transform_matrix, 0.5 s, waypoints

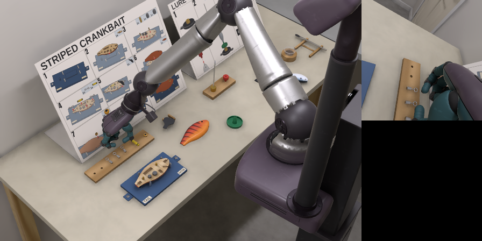R 561 171 69, 0 -2 -100, 46 89 -2, 13, tips 17 25 106, 18 63 107, 6 43 72, -10 40 65, -21 39 59. Base. Camera -303 1023 1408, 41 -57 -71, -80 -59 1
matrix: -0.890 0.456 -0.003 0.561 0.456 0.890 -0.018 0.171 -0.005 -0.017 -1.000 0.069; gripper: 0.013; thumb: 0.017 0.025 0.106; index: 0.018 0.063 0.107; middle: 0.006 0.043 0.072; ring: -0.010 0.040 0.065; little: -0.021 0.039 0.059
base: 0.000 0.000 0.000

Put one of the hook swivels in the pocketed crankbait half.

matrix: -0.991 0.136 -0.003 0.587 0.136 0.991 -0.013 0.165 0.001 -0.014 -1.000 0.040; gripper: 0.007; thumb: 0.017 0.030 0.106; index: 0.018 0.061 0.107; middle: 0.006 0.043 0.073
